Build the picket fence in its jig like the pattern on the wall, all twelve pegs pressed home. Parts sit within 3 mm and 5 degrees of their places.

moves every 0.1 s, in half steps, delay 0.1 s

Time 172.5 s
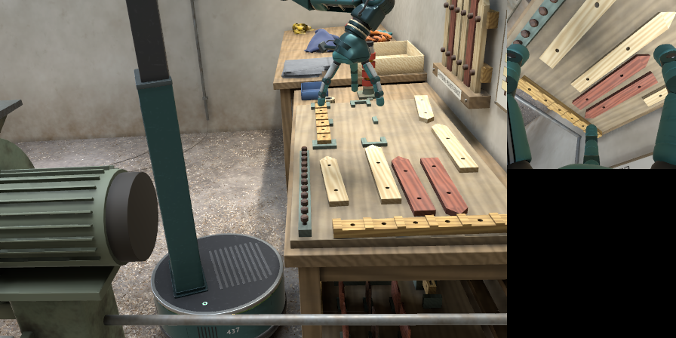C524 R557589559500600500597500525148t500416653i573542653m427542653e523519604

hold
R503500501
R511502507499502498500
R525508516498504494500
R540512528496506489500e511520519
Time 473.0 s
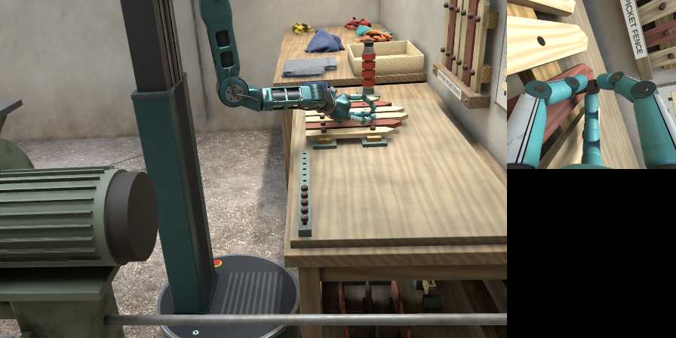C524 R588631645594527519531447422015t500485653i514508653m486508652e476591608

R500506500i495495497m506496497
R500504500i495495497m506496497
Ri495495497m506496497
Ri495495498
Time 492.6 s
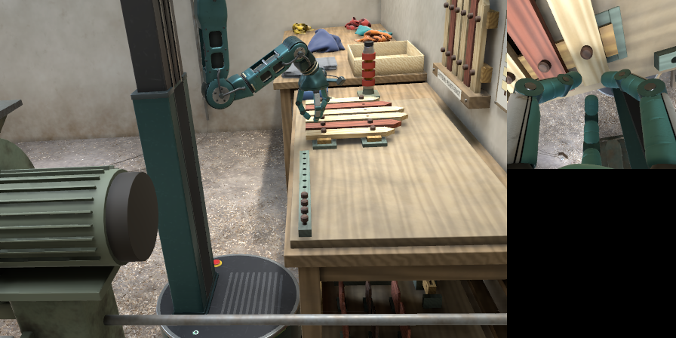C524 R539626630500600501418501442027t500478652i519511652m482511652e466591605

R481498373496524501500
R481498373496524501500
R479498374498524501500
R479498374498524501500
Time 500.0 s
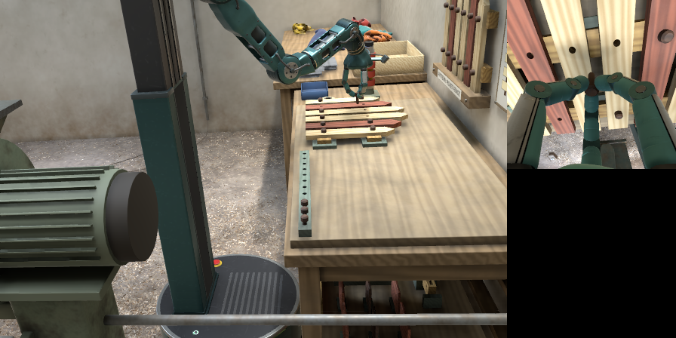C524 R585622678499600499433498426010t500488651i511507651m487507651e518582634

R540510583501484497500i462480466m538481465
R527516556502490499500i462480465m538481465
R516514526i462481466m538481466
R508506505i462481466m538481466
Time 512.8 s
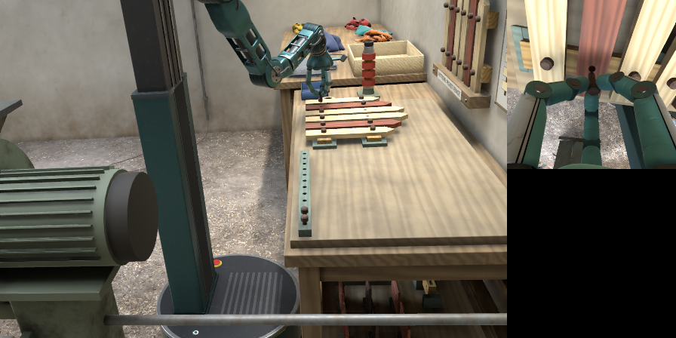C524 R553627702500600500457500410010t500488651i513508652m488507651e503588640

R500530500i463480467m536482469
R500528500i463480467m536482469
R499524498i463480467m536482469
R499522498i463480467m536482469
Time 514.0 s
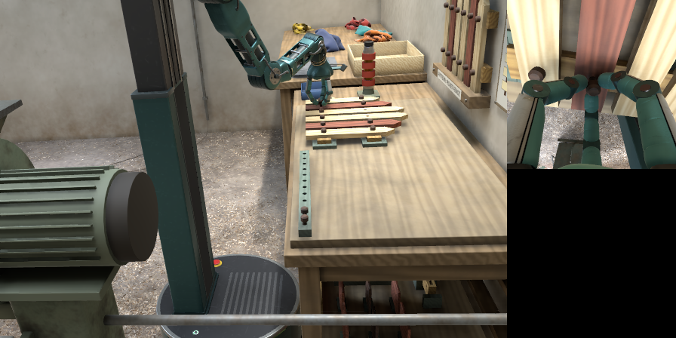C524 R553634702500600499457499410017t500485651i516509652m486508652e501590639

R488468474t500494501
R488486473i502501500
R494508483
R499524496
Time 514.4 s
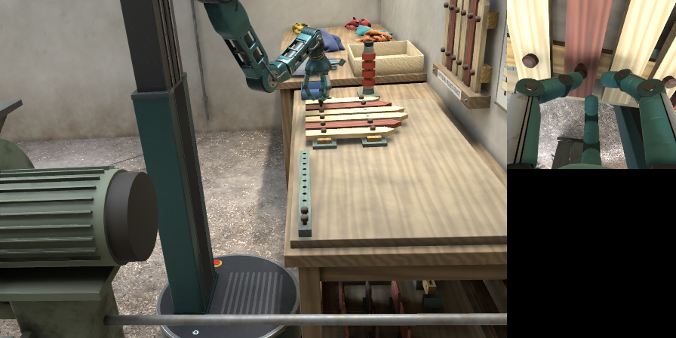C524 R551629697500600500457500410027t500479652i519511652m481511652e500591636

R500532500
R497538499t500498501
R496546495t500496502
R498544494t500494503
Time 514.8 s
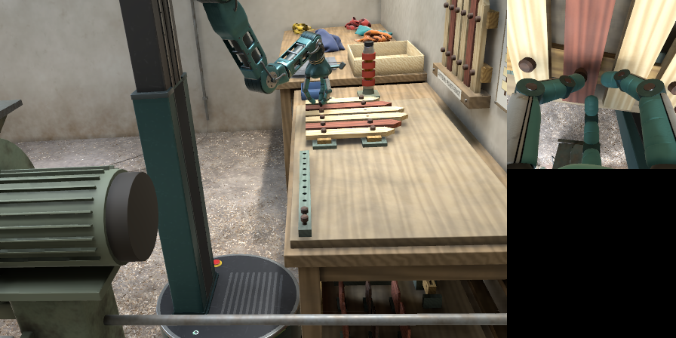C524 R551633698501600501457501410025t500481651i519511652m481511652e499592635

hold
R495528493t500492504
Rt500491505
Rt500490505
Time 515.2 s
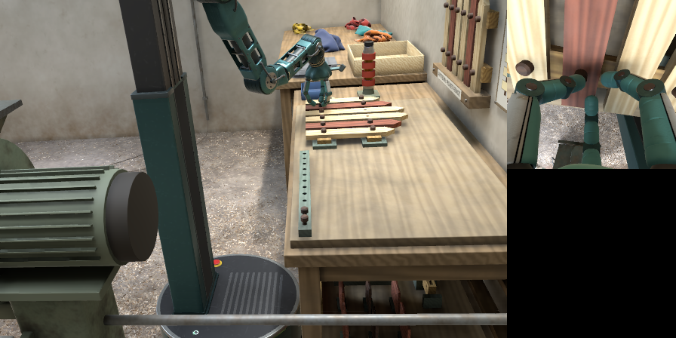C524 R551634698502600502457503410024t500483649i519511652m481511652e499592635

Rt500488506
Rt500487506
Rt500486507
Rt500486507
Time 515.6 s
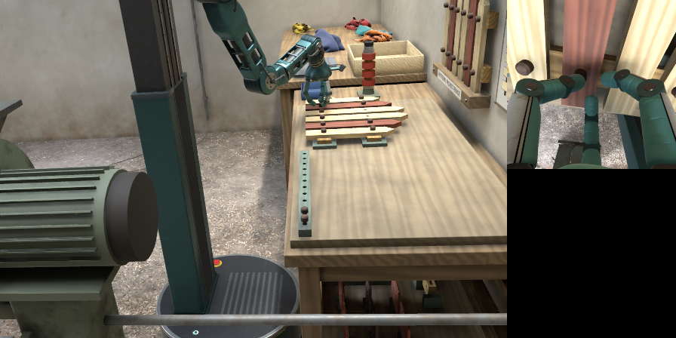C524 R551634698502600502457503410025t500482650i519511652m481511652e499592635

R496520495t500485507
R497500497t500484506
R496484484495502504500
R493474458496508501500t500488504
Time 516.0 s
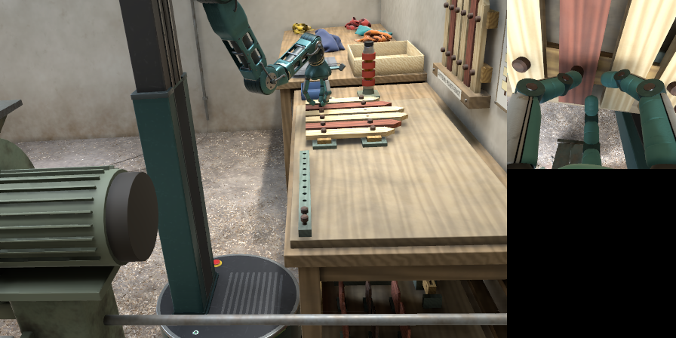C524 R551633697500600501457501410031t500472655i519511652m481511652e499592635

R485472420498514501500t500504498
R480482388498520501500t500510496
R477492374498522501500t500510496
R478498372498524501500
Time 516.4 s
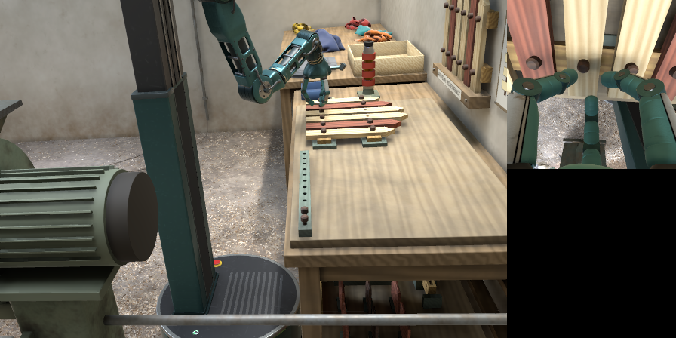C524 R548628678500600500447500415030t500474654i519511652m481511652e493596626

R479500374500524500500
R479502374498524501500
R477500370498524501500
R477500370498524501500
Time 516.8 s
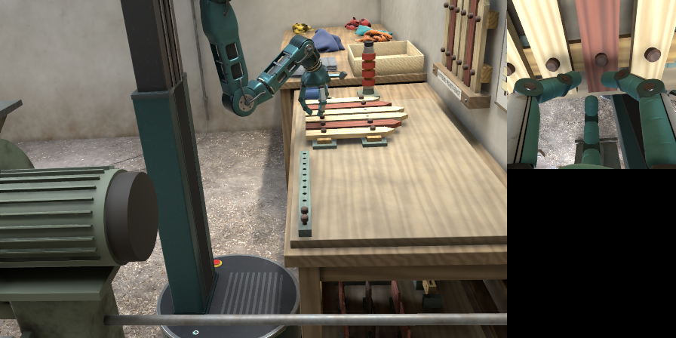C524 R543628650500600500433500426028t500477653i519511652m481511652e481601612

R477502370498524501500
R478502372498522501500
R478500372498522501500
R478500372498524501500
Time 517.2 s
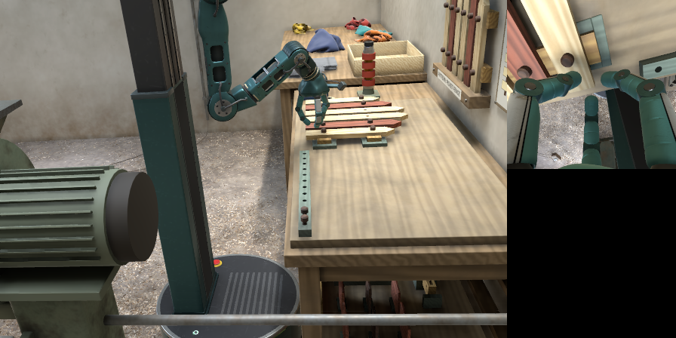C524 R538628623500600501421500439028t500477653i519511652m481511652e467601606

R480502371498524501500
R480502371498524501500
R480502371498524501500
R479500369498524501500
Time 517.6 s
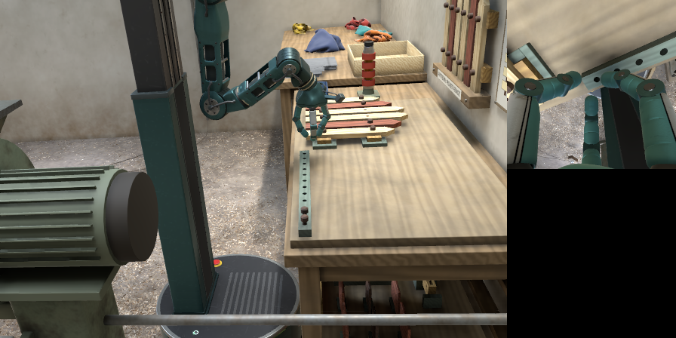C524 R534628595500600501411500454028t500477653i519511652m481511652e464601610

R479500369498522501500
R481500368496522501500
R480502367496524501500
R478500367498524501500
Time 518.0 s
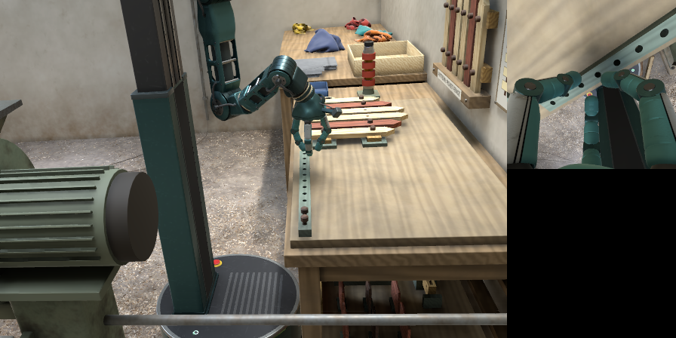C524 R529628568500600501405500470028t500477653i519511652m481511652e472601607

R478500367498524501500
R479500369498524501500
R479500369498524501500
R479500369498524501500
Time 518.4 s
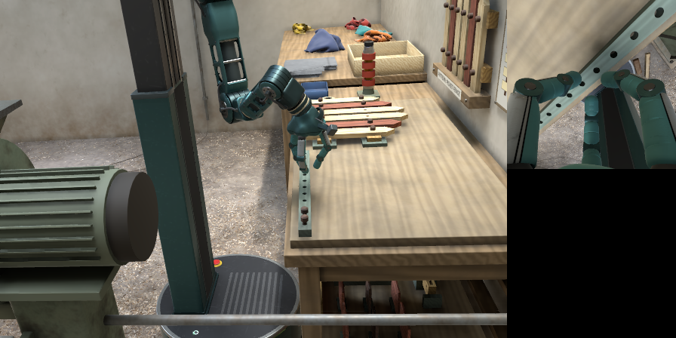C524 R524628540500600501401500488028t500477653i519511652m481511652e480600592

R478502372498522501500
R480506377497522499500
R483512396497518499500
R489522430498512501500
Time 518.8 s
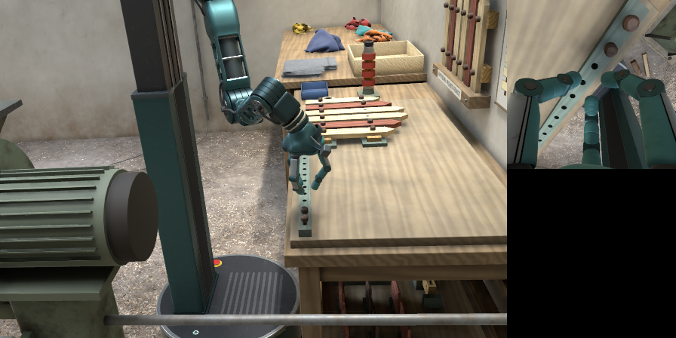C524 R520629513500600501400500505028t500477653i519511652m481511652e483594574

R494522460498508501500
R498512484
hold
hold
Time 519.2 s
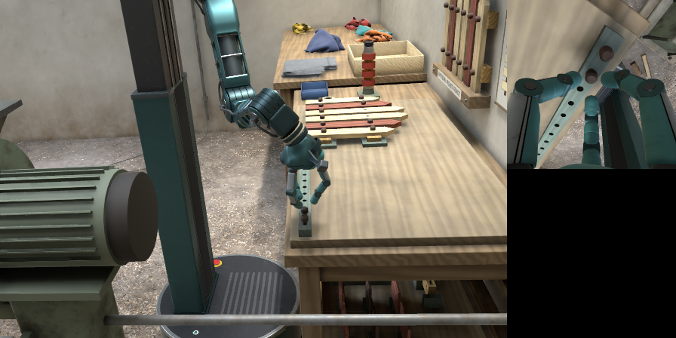C524 R519633505500600501400500509028t500477653i519511652m481511652e483591568

R501516502497500499500
R500532500
R501532502
R500520500t500503500i498499500m502499500
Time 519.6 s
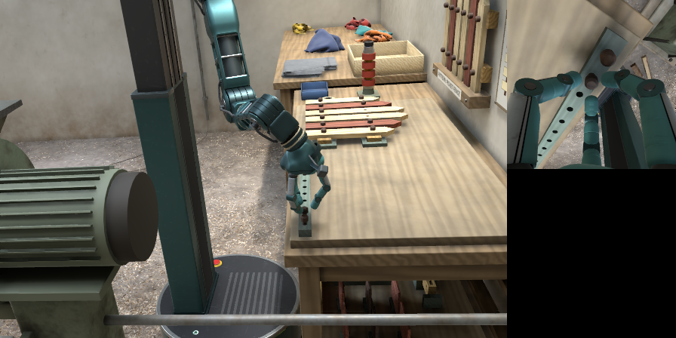C524 R519637505500600500400500509028t500477653i519511652m481511652e483592569

Rt500509500i496498500m507496500
R500502500t500505500i496498500m508495500
Rt500505500i496498500m504498500
Rt500504500i496498500m504498500
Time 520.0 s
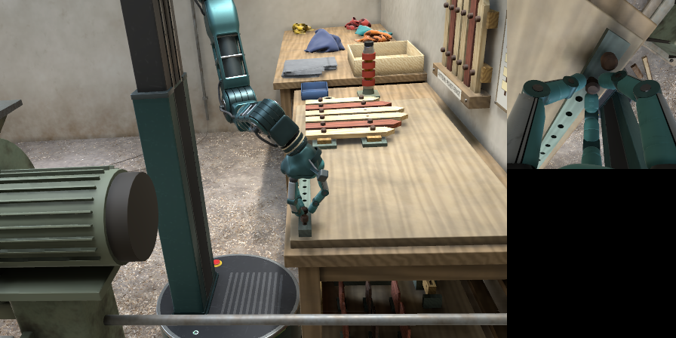C524 R519639505500600500400500509017t500484653i516509653m487508652e483592570

Rt500501499i499499499m501499499
Rt500513493i484491490m517490490
Rt500523485i471483478m529483477
R500496500t500528482i466480472m534481471
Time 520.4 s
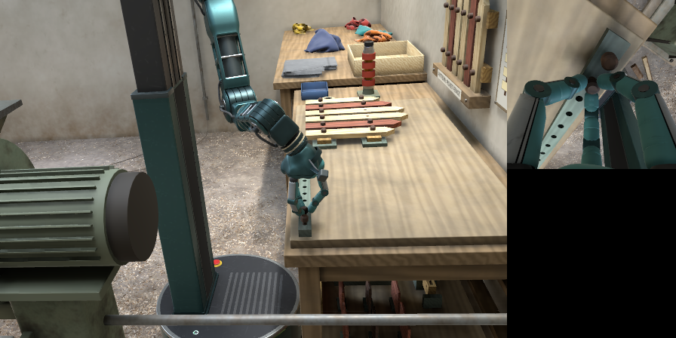C524 R519639505500600500400500509012t500486652i514508652m489507652e483592570

R500476500t500526483i467481473m532482473
R501452504t500521488i472484480m526485481
R510436522500496500500t500521487i472484479
R519434546500492500500m526485480
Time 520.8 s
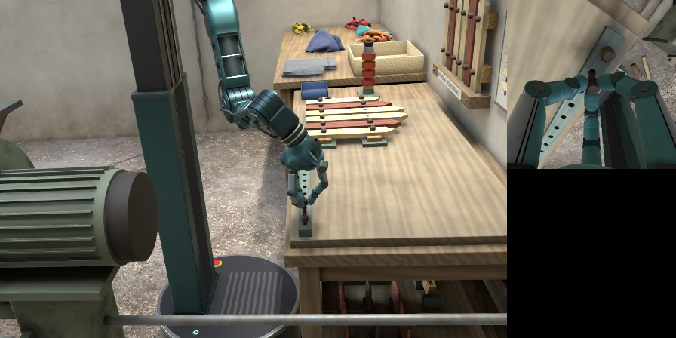C524 R519632506500600499400500509011t500487651i514508651m490506651e483592569

R534450579500488500500t500523486i470483477m528484478
R545468605500486500500t500526484i467481473m531482474
R550484618501484502500t500529480i464479468m534481469
R548492619503484501500t500530479i462478466m535480467
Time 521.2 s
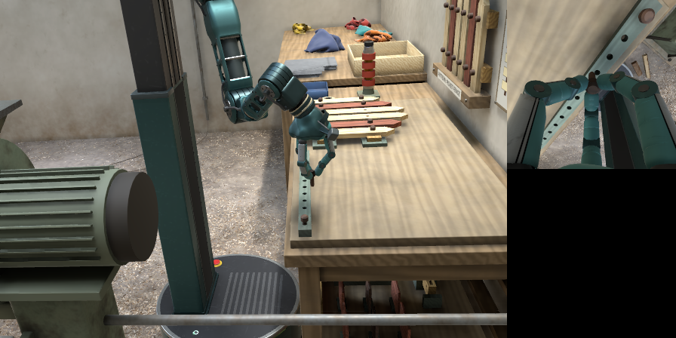C524 R527622524500600498400500500011t500487651i514508651m490506651e485595577

R550498618502482499500
R550500618502482499500
R550502618502484499500
R551502620502484499500
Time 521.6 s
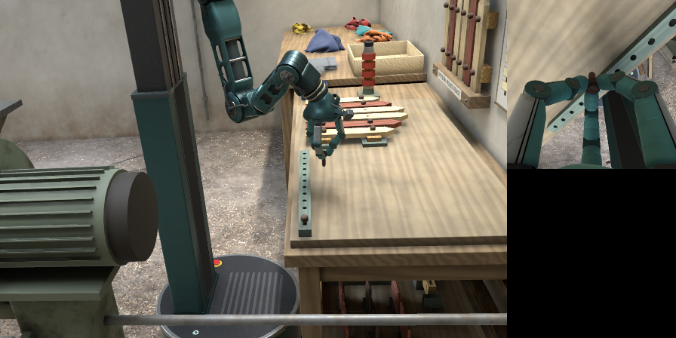C524 R537622550500600499401500487010t500487651i514508651m490506651e485599590

R550500618502482499500
R550500618502482499500
R550500618502484499500
R548500619502484499500
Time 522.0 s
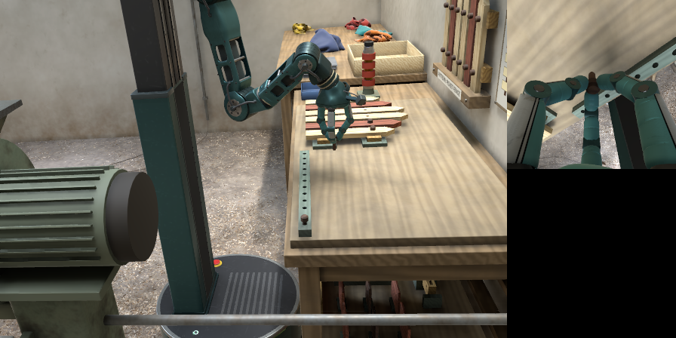C524 R548622576500600499403500474010t500487651i514508651m490506651e483600599

R550500618502482499500
R552500617502482499500
R550500618502484499500
R550500618501484497500
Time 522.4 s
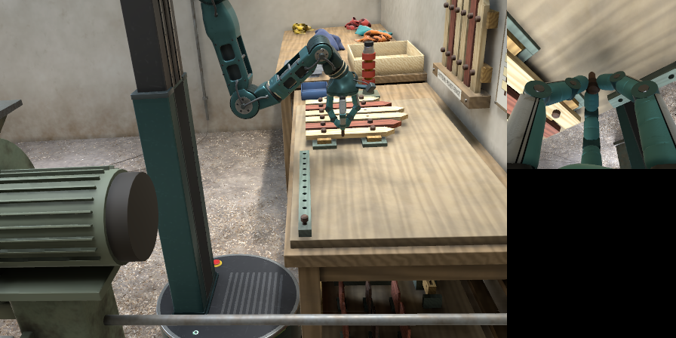C524 R558622602500600499407499462010t500487651i514508651m490506651e487600604

R550500618501482497500t500529480m535481468
R553500619502482499500
R552500617502484499500
R552500617502484499500
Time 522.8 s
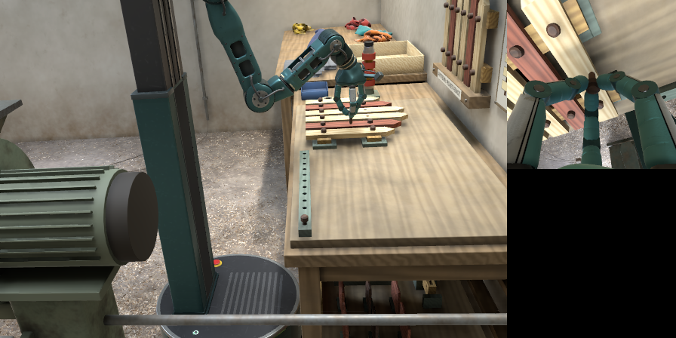C524 R569622627500600499413500451010t500487651i514508651m490506651e496598610

R550498618502482499500m535481468
R550498618502482499500m535481468
R550500618501484497500m535481468
R551502615501484497500m535481468
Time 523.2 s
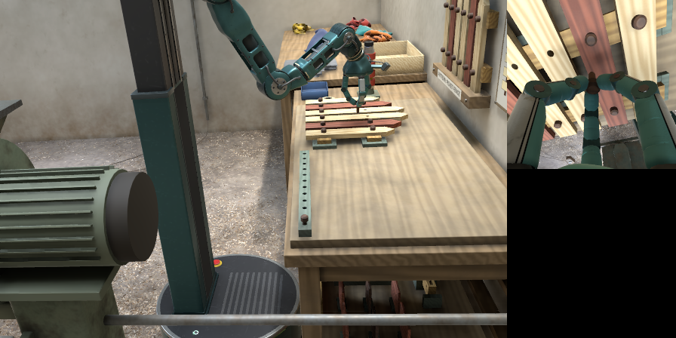C524 R580622653500600499420500440010t500487651i514508651m490506651e508592620

R550502612502484499500m535481468
R546506600502484499500m535481468
R534512575502488499500m535482468
R522516547502494499500t501529480i462478465m535482468
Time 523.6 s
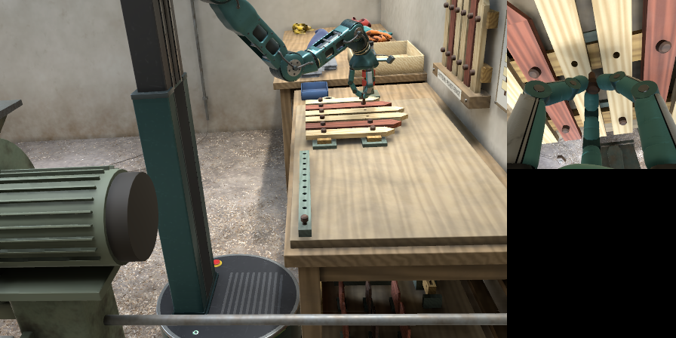C524 R589623677500600499428499431010t500487651i514508651m490506651e519582633

R512512521501498497500t501529480m535482468
Rt501527482i464479469m533483472
Rt501522487i470482476m528486479
Rt501521488i471483478m526487481
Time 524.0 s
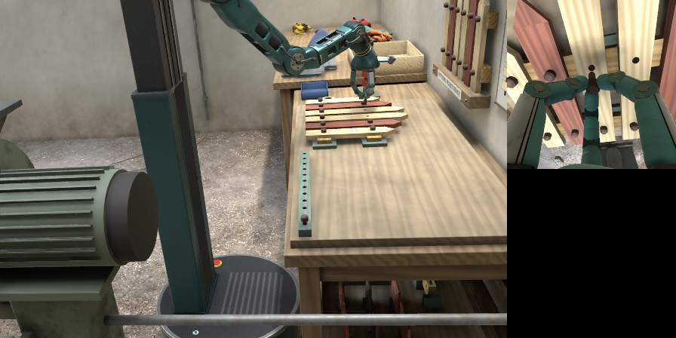C524 R591625681501600499429500430010t500487651i514508651m490506651e522579636

Rt501521488m526487481
Rt501521488m527487481
R500510500501500502500t501521488m527487481
R501524502t501521488m527487481
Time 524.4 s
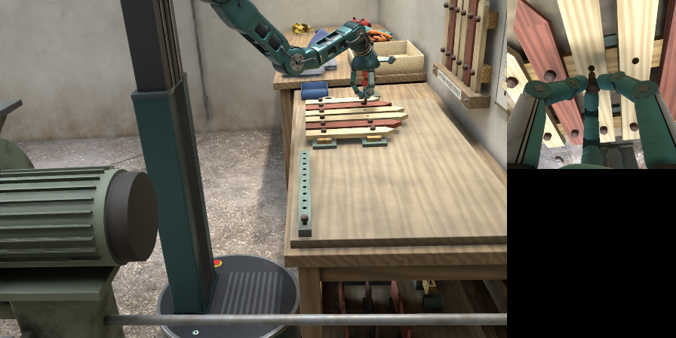C524 R591625681501600500429500430011t500487651i514508651m490506651e522579636

R501532502501500502500t501521487m527487480
R500532500t501521487m527488480
R501528497t501521488m527488481
R499524498t501521488m527488481
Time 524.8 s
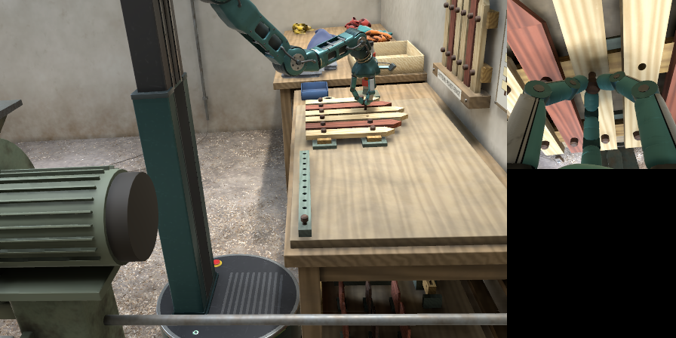C524 R591632681499600500429500430011t500487651i514508651m490506651e522579636

R500520500t501521488m527488481
R500518500t501523486i470482476m529487479
R500512500t500512494i483490490m516493491
R500508500t500499500i499500500m501500500
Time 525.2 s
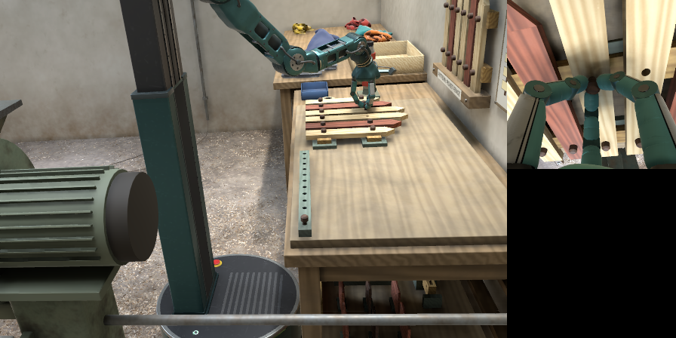C524 R591635681500600500429500430011t500487651i514508651m490506651e522579636

R500506500i501500500m499500500
Rt500499500i501501500m499501500
R499494498t500498500i501501500m499501500
R497472497t500498500i502501500m498501500
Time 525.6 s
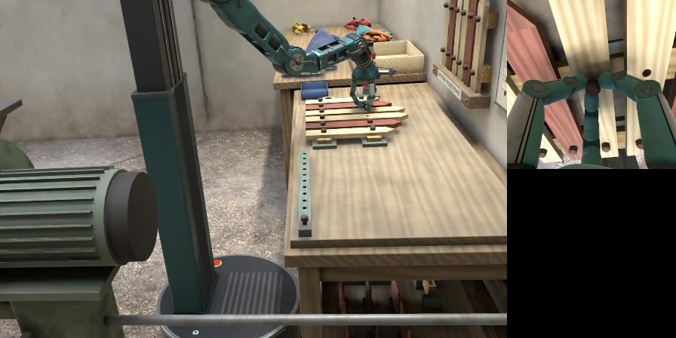C524 R591635681500600500429500430016t500484652i516509652m487507652e522579636

R491462488t500495500i504502500m494503500
R479468478t500495500i503502500
R477486479i501501500
R488508490t500498501m498501501
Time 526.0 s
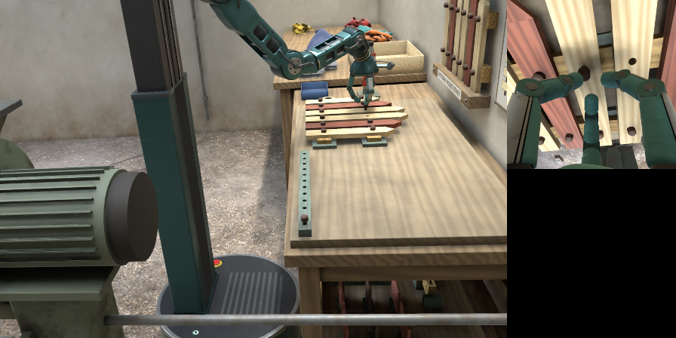C524 R589629678500600500429500430025t500479652i519511652m483510652e520581634

R499524496m499501501
R500534500
R499538498
R497542497t500497501
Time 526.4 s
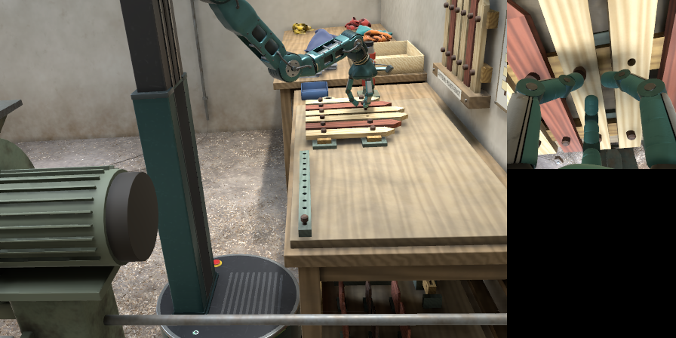C524 R588632678501600501429501430026t500480651i519511652m481511653e518583633

R497536497
Rt500495503
Rt500493504
Rt500492505
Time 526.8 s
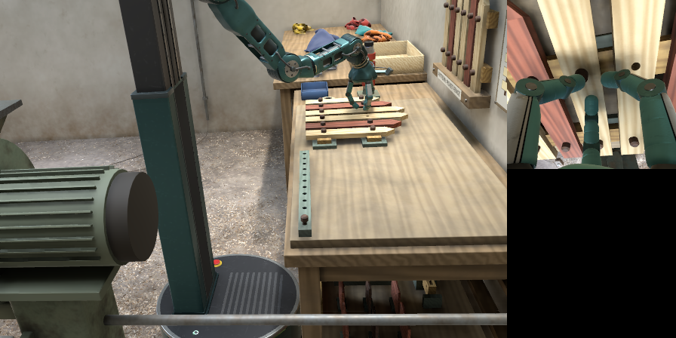C524 R588634678502600502429503430024t500482650i519511652m481511653e518583633

Rt500491505
R493518494t500490505
R493498494t500489506
R490482480496502506500t500490505
R483472453497506503500t500492503
